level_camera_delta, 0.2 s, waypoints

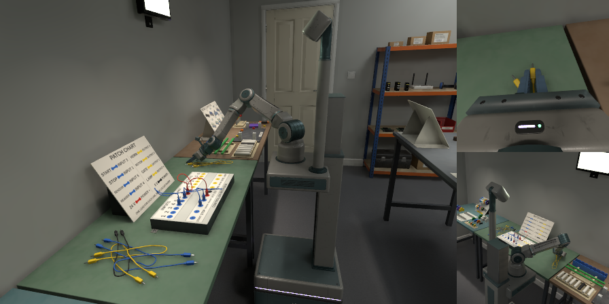R -282 623 1672, -78 58 22, 27 0 96, 11. Base. Camera 639, -1 32 95, 100 5 0

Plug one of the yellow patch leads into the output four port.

R492493502500500501489 B500500500
